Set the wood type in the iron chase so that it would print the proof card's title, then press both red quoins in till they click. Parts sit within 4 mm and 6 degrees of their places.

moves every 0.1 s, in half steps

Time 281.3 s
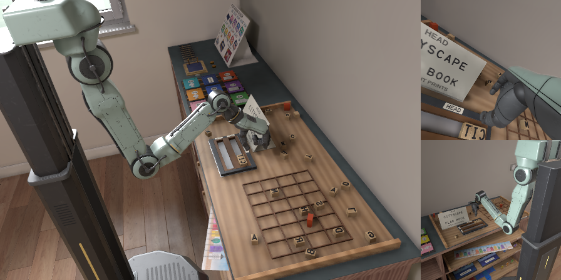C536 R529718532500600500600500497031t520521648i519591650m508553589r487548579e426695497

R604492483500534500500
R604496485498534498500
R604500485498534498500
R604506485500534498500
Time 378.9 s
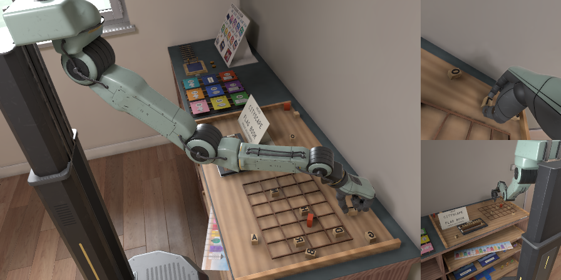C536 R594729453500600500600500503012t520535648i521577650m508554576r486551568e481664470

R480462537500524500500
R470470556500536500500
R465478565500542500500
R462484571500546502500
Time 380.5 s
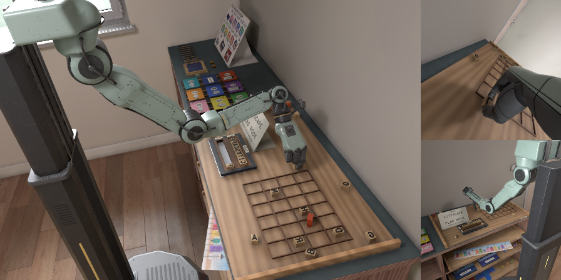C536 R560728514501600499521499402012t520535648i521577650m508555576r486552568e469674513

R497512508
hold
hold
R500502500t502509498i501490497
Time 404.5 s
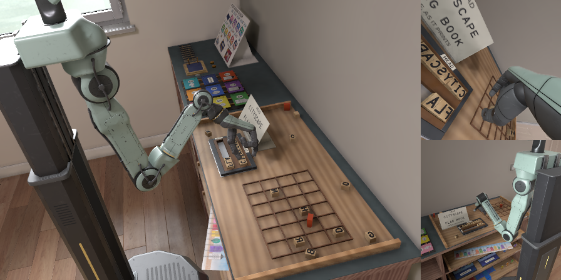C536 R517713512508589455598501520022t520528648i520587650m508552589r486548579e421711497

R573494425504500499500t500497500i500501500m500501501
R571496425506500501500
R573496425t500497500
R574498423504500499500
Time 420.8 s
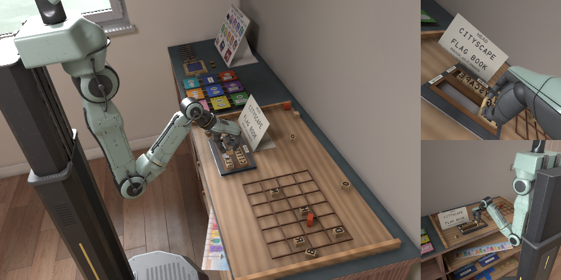C536 R498721537500600500597500523013t519533648i521575650m508554576r486552567e408712489

R484510512
hold
R500500500
hold
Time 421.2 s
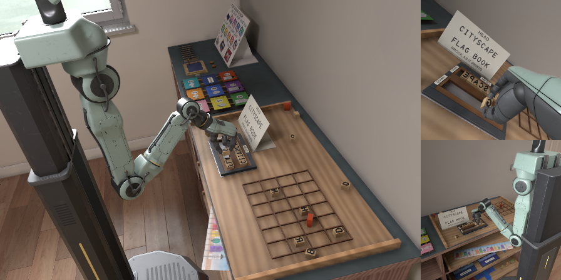C536 R496723538500600500598500519013t520533648i521574650m508554576r486552567e407712489

R500504500
R502514500
R502522500
R502522500
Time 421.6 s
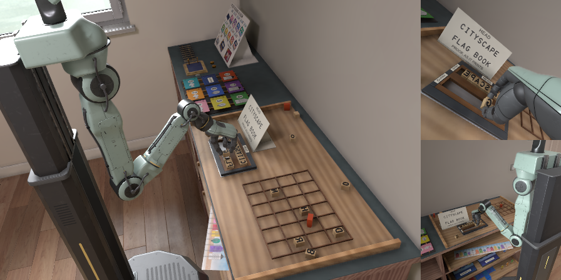C536 R496725538500600500598500519013t520533649i521574650m508554576r486552567e406712488

R500518498
R501512496
R501508494
R501504496
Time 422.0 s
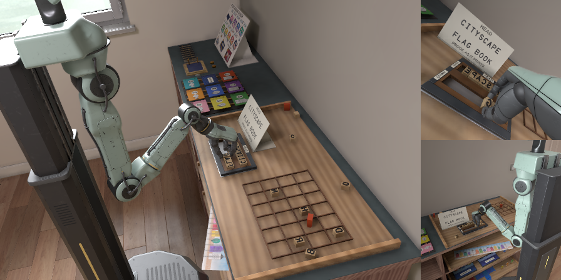C536 R496729538500600499598500519013t520532649i521574650m508554576r486552567e404712487

R501502496
hold
hold
hold
Rt501507498i501494498
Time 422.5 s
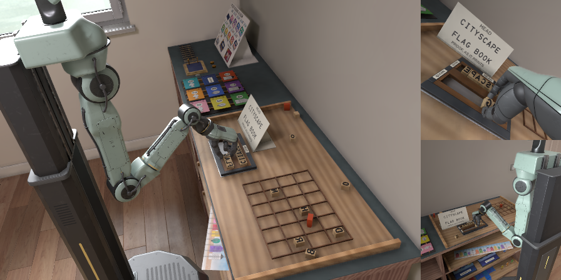C536 R496729537500600500598500519013t520532649i521574650m508554576r486552567e404712487

R500504500t500501500i500499500
Rt500499500i500501500
hold
R502504500500500500500t500499500i500502500
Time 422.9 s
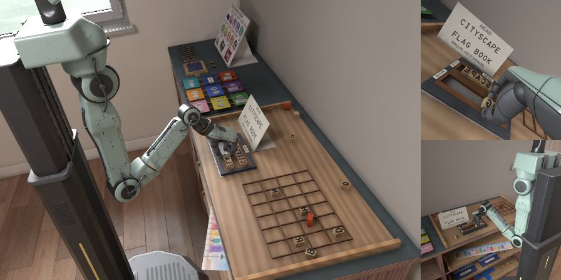C536 R496729537500600500598500519015t520530649i522575650m508554576r486552567e404712486

hold
R500502500t500497500i499505500
R500500500t500495500i498510500m500501504r500498505
R500492500t500494500i498511500m500498509r500499506
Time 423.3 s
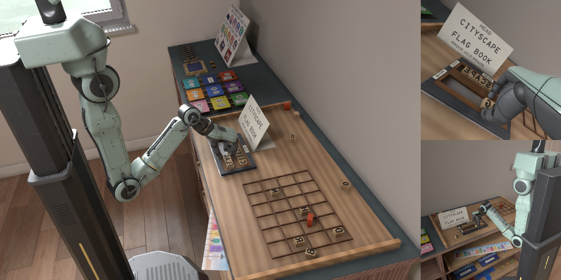C536 R497729537500600500598500519020t520528649i521579650m508554577r486552568e404712486

R500480500i498510500m500498509r500499506
R502462502500498500500t500501500i500502500m500500505r500499506
R507444507498496500500t500503500i500498500m500500503r500498505
R521424518496488499500t500504500m500500503r500498505
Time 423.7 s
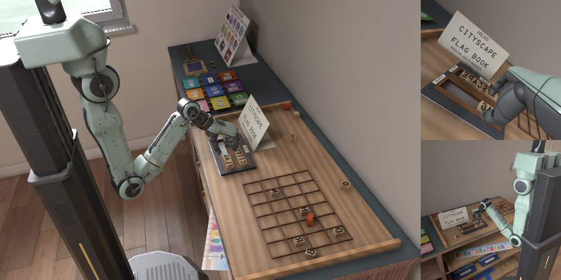C536 R497721538501600499598500520025t520526649i520586650m508553585r487550577e409712489

R536412530492480499500m500500503
R551416545488470498500m500500503
R562428555485462495500i500499500
R569442562483458493500
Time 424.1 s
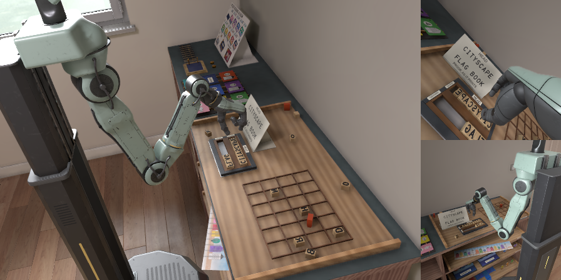C536 R508703547504600491591500541022t520528649i520585650m508553589r487548579e431708504

R574456565485456491500
R578468568486452488500
R580476570486450486500
R580486570488450484500
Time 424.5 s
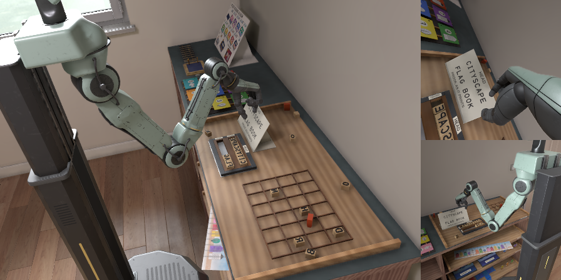C536 R525695561517597482570501571021t520528649i520584650m508553589r487548579e449700515

R580494570489450482500
R580502568491450480500
R580510568493450481500
R580518566495450479500
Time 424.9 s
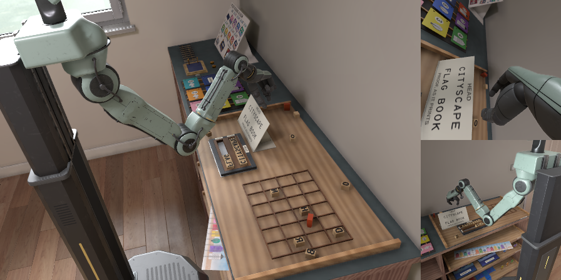C536 R544694577536592484539501592021t520528649i520584650m508553589r487548579e459693521

R578522566497450479500
R577530561499450480500
R574536557501454480500
R566542552503458482500
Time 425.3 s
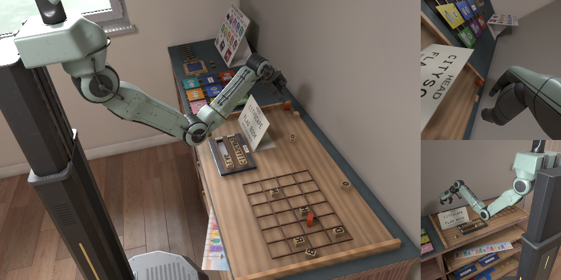C536 R562700591552585497502501600021t520528649i520584650m508553589r487548579e469685524

R560546544505464483500
R553550537505468485500
R542556529504474488500
R533558524506478491500
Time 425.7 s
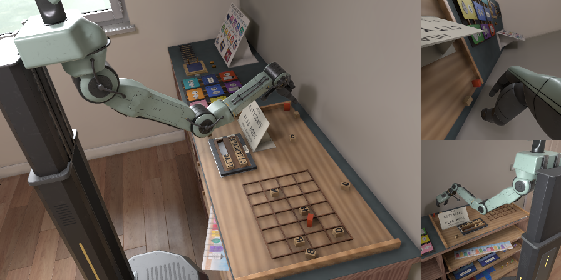C536 R574710601559579513478501597021t520528649i520584650m508553589r487548579e477677525

R527560521505482493500
R520560513503488494500
R511558506
R504538501500498498500
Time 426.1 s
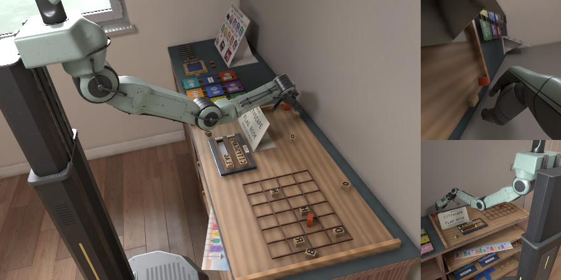C536 R579722605561577520468500595021t520528649i520584650m508553589r487548579e481671527

hold
hold
hold
R498514500502502502500
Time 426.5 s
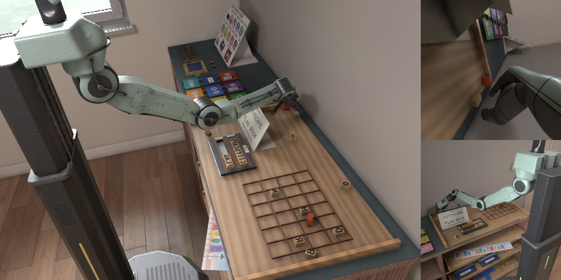C536 R579723605561576521468500595021t520528649i520584650m508553589r487548579e481671527

R498528500
R498530500500502500500
R500526500
R498520500
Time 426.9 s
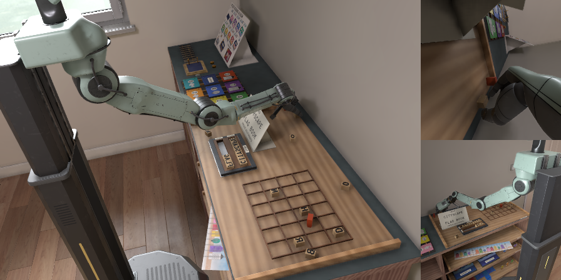C536 R579729605561577520469500595021t520528649i520584650m508553589r487548579e481671527

R500512500
hold
hold
hold
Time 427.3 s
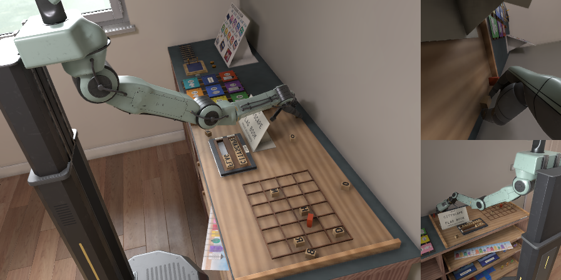C536 R579731605561577520469500595021t520528649i520584650m508553589r487548579e482671527

hold
Rt499503500i500497500
Rt499505500i500496500
Rt500505500i501496500
Rt500505500i500495500
Rt500504500i500496500
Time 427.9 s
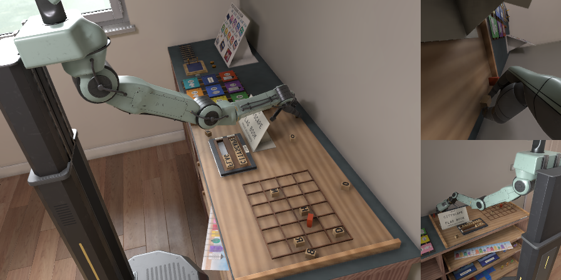C536 R579731605561577520469500595014t519533649i520580650m508553589r487548579e482671527

Rt500504500i500496500
Rt500502499i500498499
Rt501506498i501494498m500500498r500500498
Rt501510497i501490497m500500496r500500496
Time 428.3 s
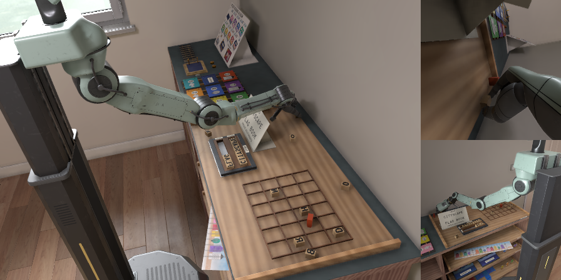C536 R579731605561577520469500595012t519534649i520579650m508553589r487548579e482671527

Rt501511497
Ri501490498m500500496r500500496
Rm500500496r500500497
Rr500500497
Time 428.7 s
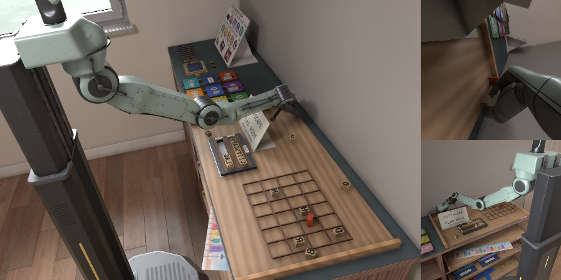C536 R579731605561577520469500595011t519535648i520578650m508553584r487549574e482671527

Rm500500496r500501497
hold
R500492500m500500496r500501497
R500476500
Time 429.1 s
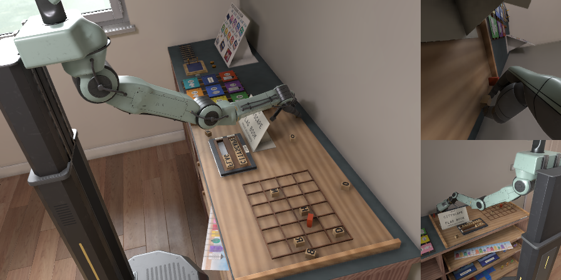C536 R579730605561577520469500595011t519535648i520578650m509553579r487550571e481671527

R504450501500496502500m500500497r500501497
R510420504497492504500
R513400504497490508500m500501498r500501498
R514396502496488512500
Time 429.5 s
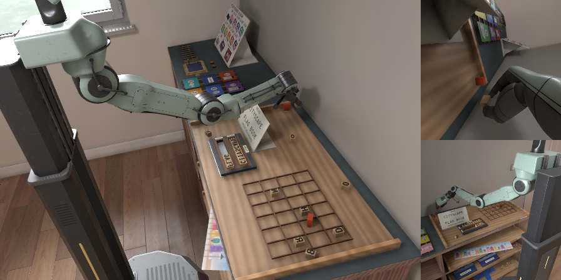C536 R580714606558579522464500593011t519535648i520578650m509553576r486551568e485666528

R505410497496492512500
R486440488497502508500
R475460480497510506500
R471466477499514504500
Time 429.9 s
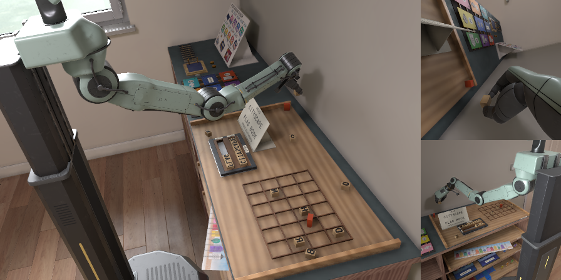C536 R578700603553583520464500593011t519535648i520578650m509554576r486551567e487664527

R469472477500516502500
R462484473500520500500
R458490471500522500500
R455492468500524500500
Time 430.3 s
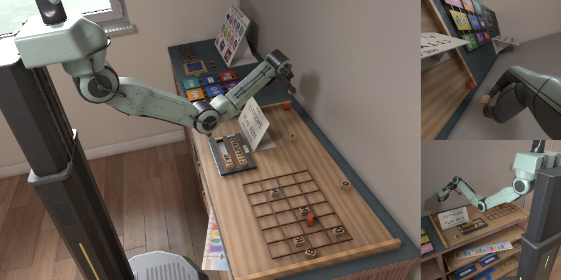C536 R570695597555583513478500598011t519535648i520578650m509554576r486551567e478676525

R449494465500528498500
R440498460498534498500
R434500457499538496500
R425504453499542496500
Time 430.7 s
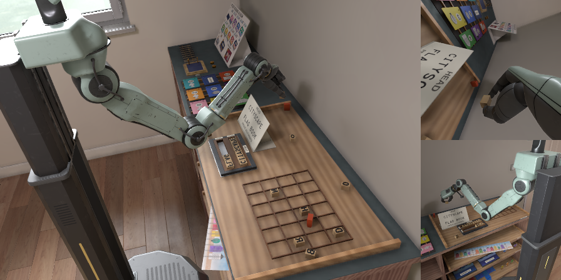C536 R558693587558581499502500600011t519535648i520578650m509554576r486551567e465689521

R417506448499546496500
R416510446499548496500
R416514446497550495500
R417516448496550497500
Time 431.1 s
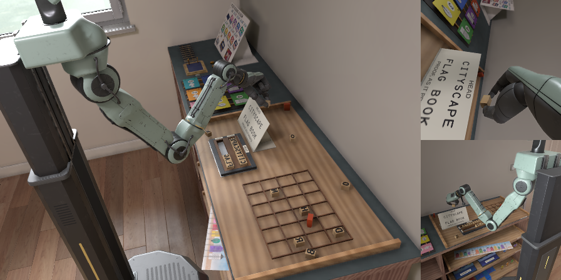C536 R540695574556580478537499593011t519535648i520578650m509554576r486551567e446701518

R417518448496550497500
R417524448496550497500
R417528448496548497500
R419530448494548499500
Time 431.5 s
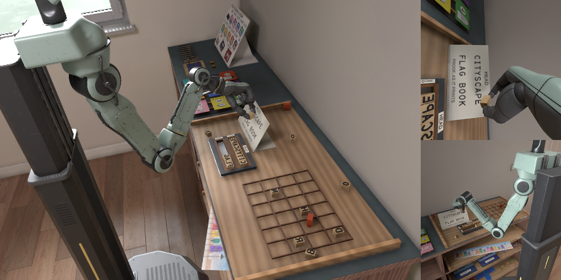C536 R521700562546578458568499573011t519535648i520578650m509554576r486551567e431707513

R421534448496548499500
R423542451496546499500
R427550453496544501500
R434562457498540502500
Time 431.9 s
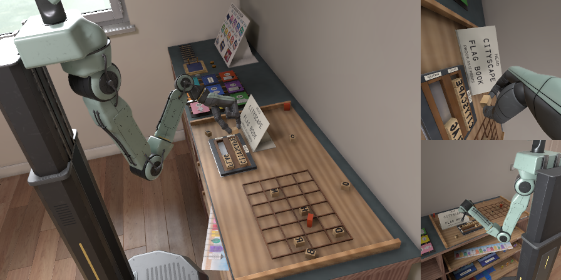C536 R503708550529577444589499545011t519535648i520578650m509554576r486551567e421710508

R445570465498532502500
R465568476498520502500
R484554489498510500500
R492530497
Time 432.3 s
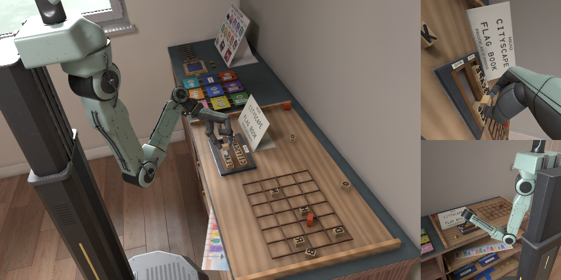C536 R495722545519577439596499530011t519535648i520578650m509554576r486551567e415711501

R498510500500502502500t502510498r500501500
hold
hold
R498510498500498500500
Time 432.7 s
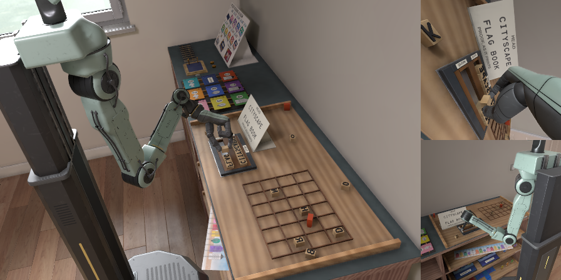C536 R494724544518577439596500529011t520535648i520578650m509554576r486552567e415711501

R496520497
R496520497
R500516500
R502514498
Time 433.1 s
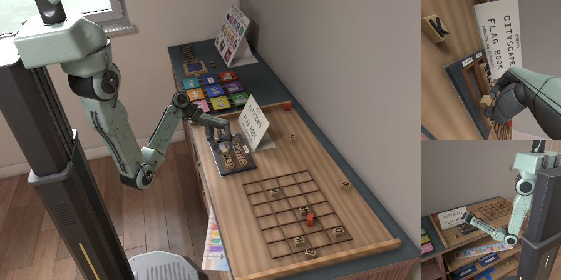C536 R494728544519577439596500529011t520535648i520578650m509554576r486552567e414711499

R501510494
hold
R501502496
hold
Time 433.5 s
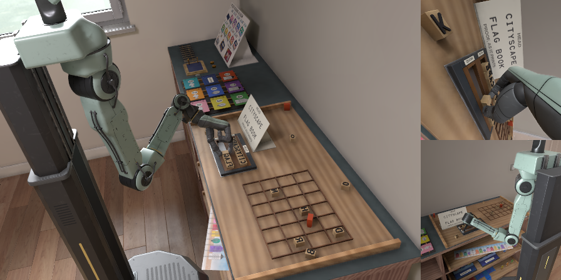C536 R494729543519577439596500529011t520535648i520578650m509554576r486552567e413712497

hold
Rt501507498i501492498
R500504498t500502499i500497499
Rt500499500i500501500
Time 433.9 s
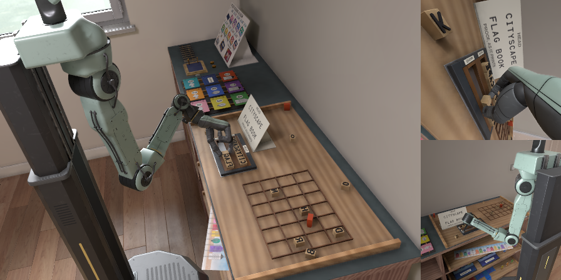C536 R494729543519577439596500529012t519534648i520578650m509554576r486552567e413712497

hold
Ri500501500
R500502500t501499500i500502500
Rt500497500i499504500
R500500500t500495500i499505500
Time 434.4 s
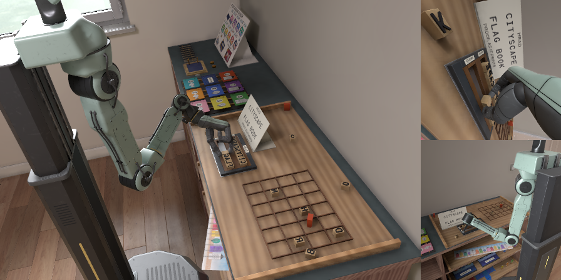C536 R494729543519577439596500529015t519533648i520580650m509554576r486552567e413712497

R500492500t501495500i499506500
R501482496t501498500
R507472483502500500500t500499500i500500501m500499506r500498505
R516466464506500501500i500498500m500499507r500497508
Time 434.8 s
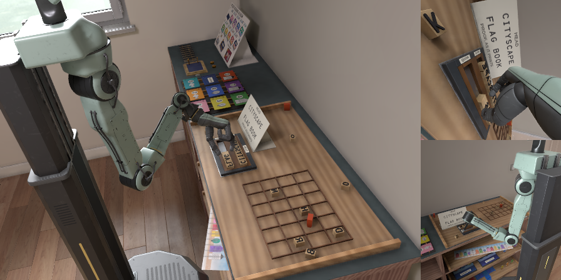C536 R495725542519577439596500529022t520529648i520585650m509554577r487551568e414712497

R529468436510498504500i500498500m499500507r500497508
R538472415512498504500m499500507r500499507
R541478412512498504500m499500506r500500505
R538484415512498502500m500499505
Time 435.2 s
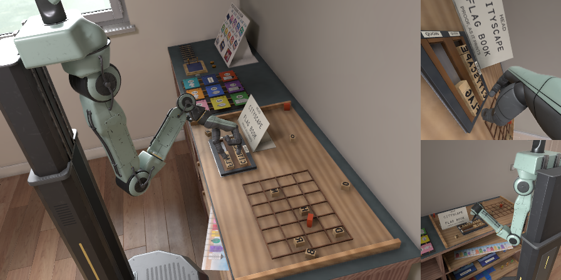C536 R502720525517583446595501531021t519528649i520584650m508552586r487549578e411712492

R535488421512496502500m500500503
R532492426510494502500
R532492428510496502500
R530494428510496504500
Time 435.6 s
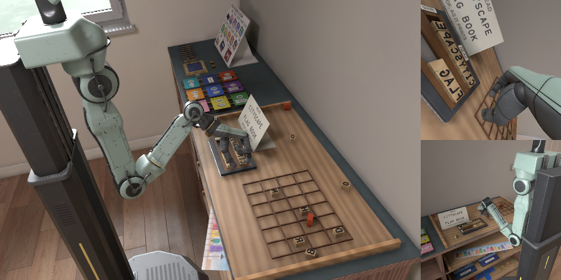C536 R510718509516588455594500534021t519528649i520584650m508552589r487549579e409712490

R530494428508494503500m500500501
R532496428508494501500
R532496430510492504500
R532496428510492504500
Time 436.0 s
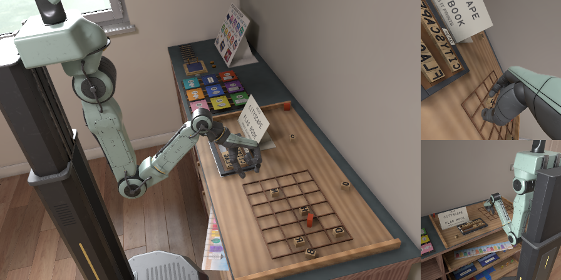C536 R517717493516591463592500539020t519528649i520584650m508552589r487549579e412712490

R533498424510492504500
R535498421510490504500
R538498419511490506500
R539500411511488508500
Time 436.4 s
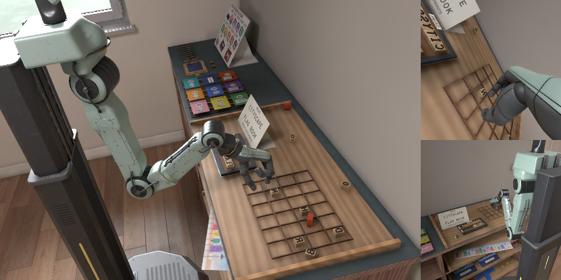C536 R524717476515595472589500546020t519528649i520584650m508552589r487549579e423711487

R542500406511486506500
R545500402513484506500
R545502402513482508500
R545502400511480510500
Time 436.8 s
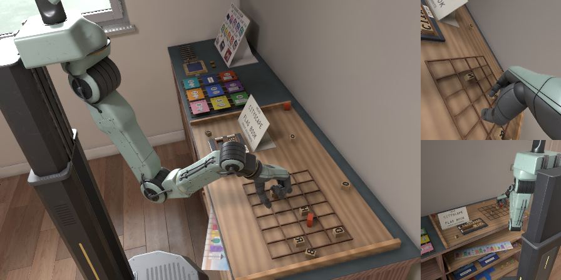C536 R534717455512598483582500557020t519528649i520584650m508552589r487549579e440706474

R542504404511480510500
R539504411511482508500
R538504419509482508500
R534506429507484507500
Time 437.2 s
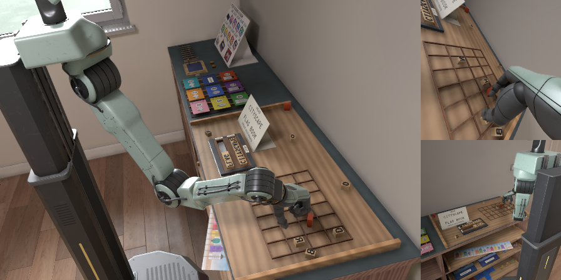C536 R543718435507600493572500569020t519528649i520584650m508552589r487549579e455695458

R531508436505486507500
R526510441505486507500
R525510445505486505500
R522516451503486505500
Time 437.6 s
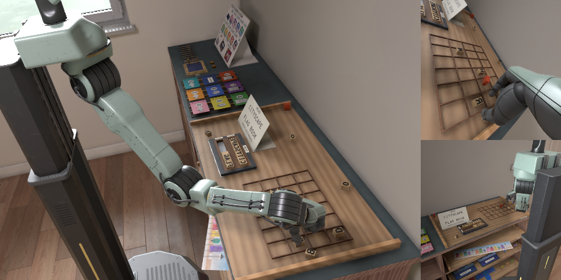C536 R549721422502600499564500577020t519528649i520584650m508552589r487549579e466682446

R519518459501488504500
R512512476
hold
hold
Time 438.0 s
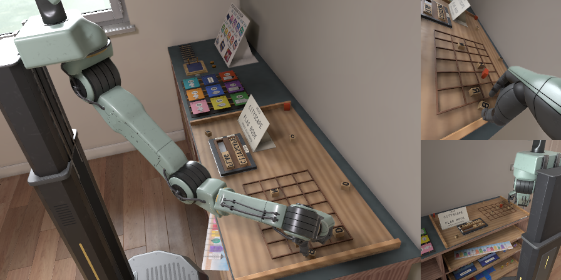C536 R552723416500600500559500581020t519528649i520584650m508552589r487549579e471675441

R498500502500500500500
R500500502
hold
hold
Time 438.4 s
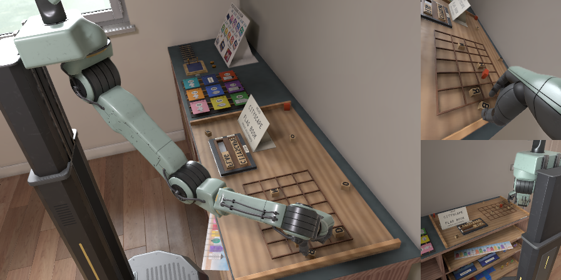C536 R552723416500600500559500581020t519528649i520584650m508552589r487549579e471675441

hold
hold
R498498500
hold
hold
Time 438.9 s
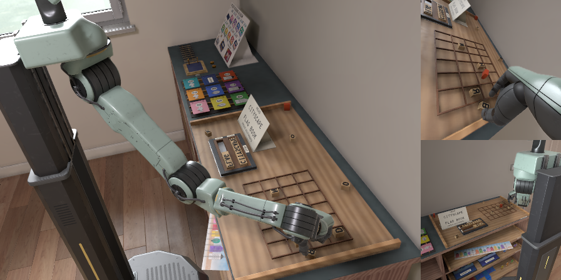C536 R551723416500600500559500581020t519528649i520584650m508552589r487549579e470675441

R500500502
hold
R500508502t500503500i500497500
R500520502500498500500t500502500i500498500
R500528502t501506499i501494499m500500498r500500499
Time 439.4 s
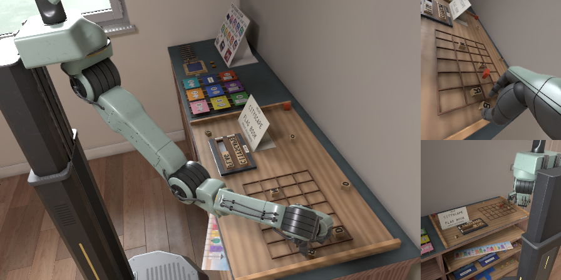C536 R551725417500600500559500581018t520530649i520582650m508552589r487549579e470675441

R500526500t500501500i500498500m500501500r500500501
R500522500t500501500i500498500r500499500
R500516500t500504499i501495499m500500499r500500498
R500508500t500499500i500501500m500500501r500500501
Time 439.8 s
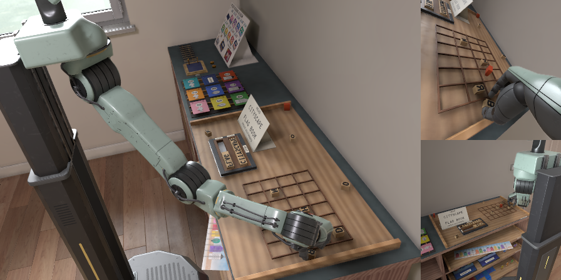C536 R551730417500600500559500581014t520532648i520579650m508553589r487548579e470676441

R500502500t500503500i500497500m500499500r500501500
Rt499498501i499503501m500500501r500500502
Rt500501500i500499500r500499500
Rt500499500i500502500r500499500
Rt500503500i500497500
Rt500504500i500496500
